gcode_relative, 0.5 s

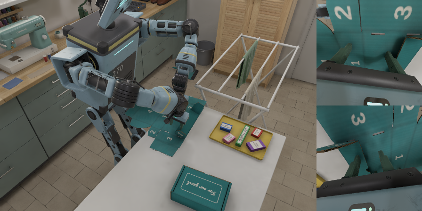R 445 -56 35, -13 17 -98, -99 0 13, 49. L 389 62 16, -4 -17 -99, 97 -22 0, 91. Base. Camera 841 -916 998, -38 65 -66, 88 48 -4

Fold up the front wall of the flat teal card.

T1 G91 G1 X3.9 Y0.2 Z23.0 A0.2 B-0.1 C-0.1 S52.5
